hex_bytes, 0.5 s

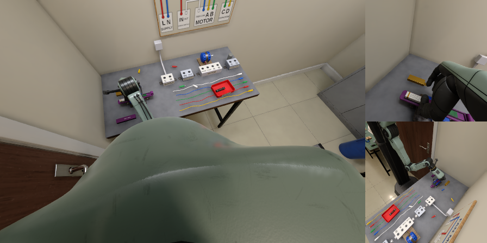R -353 633 453, -32 95 -4, -23 -3 97, 15, tips 22 33 129, 23 80 131, 8 52 89, -13 48 80. Base. Camera 1512, 0 92 39, 100 0 0

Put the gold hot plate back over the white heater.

7038E764A8A8A3376CDEB800800800800800800800800800800800800800800800
